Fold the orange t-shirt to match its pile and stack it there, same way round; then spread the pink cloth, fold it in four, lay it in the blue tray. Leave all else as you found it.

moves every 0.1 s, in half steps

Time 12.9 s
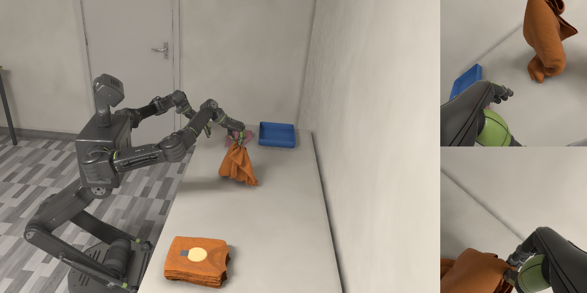C528 R533701639520598500598480498000t515533624i521548625m505549626r488547622l473549609e463676572 L481719690499600500400499501096t515512623i521394624m504394625r487393622l472396602e423705749

hold
hold
hold
hold
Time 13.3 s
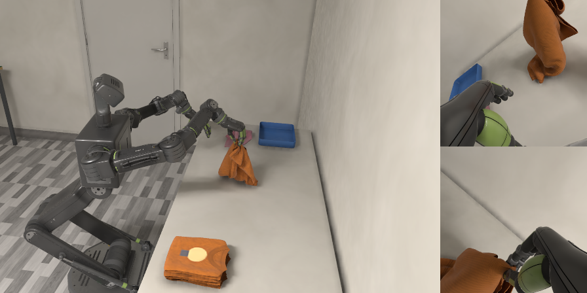C528 R533701639520598500598480498000t515533624i521548625m505549626r488547622l473549609e463676572 L481719690499600500400499501096t515512623i521394624m504394625r487393622l472396602e423705749

hold
hold
hold
hold
hold
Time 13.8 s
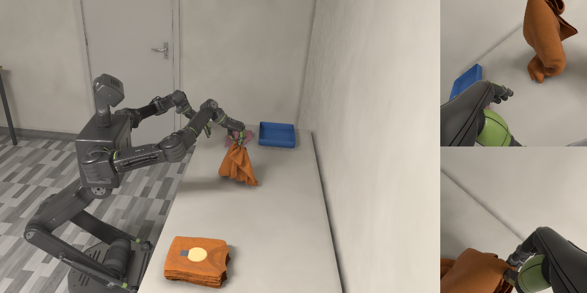C528 R533701639520598500598480498000t515533624i521548625m505549626r488547622l473549609e463676572 L481719690499600500400499501096t515512623i521394624m504394625r487393622l472396602e423705749

R496476499502498494500
R494452498501496490500
R490438499501496488500
R490434499501496488500
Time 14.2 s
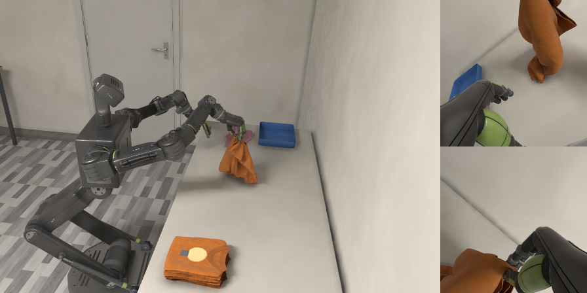C528 R532694639525597501597475500000t515533624i521548625m505549626r488547622l473549609e462672571 L481719690499600500400499501096t515512623i521394624m504394625r487393622l472396602e423705749

R490428499502496486500e492476500
R490424499500494484500e492476500
R489420501500494484500
R487418501502494484500
